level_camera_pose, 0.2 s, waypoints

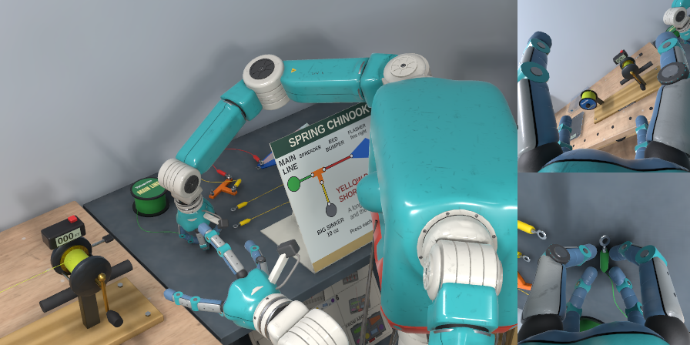R -154 1244 1527, 18 95 24, -97 21 -9, 25, tips 0 -20 123, 18 0 122, 0 18 122, -20 0 123. L -88 827 941, -64 7 76, 76 -5 64, 126, tips 0 73 123, 73 0 123, 0 -73 123, -73 0 123. Base. Camera 1258, -1 57 82, 100 3 0
R462811632518595524403521491025t500500500i500500500m500500500r500500500 L478707485436507576576495564126t500500500i500500500m500500500r500500500 B500500500

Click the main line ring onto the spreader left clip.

R462812632519595524403522491027t500500499i503500502m500502502
